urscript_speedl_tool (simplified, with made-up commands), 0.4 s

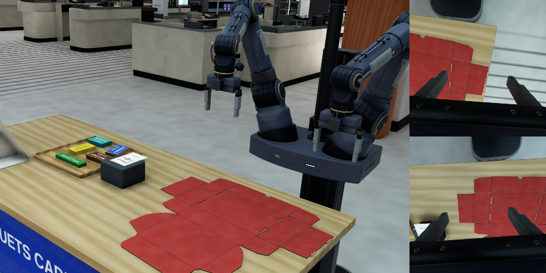R 81 423 1531, 0 100 0, 81 0 -59, 110. L 413 463 1265, 0 100 0, 81 0 -59, 110. Base. Camera 702, 2 32 95, 100 -5 0

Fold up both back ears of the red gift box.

right: speedl(in_tool([-0.196, -0.018, 0.195, -0.08, -0.01, 0.11]), a=5)
right: rq_move(87)
left: speedl(in_tool([-0.212, -0.049, 0.164, 0.07, 0.00, 0.11]), a=5)
left: rq_move(93)
set_base([0.000, 0.000, 0.000])
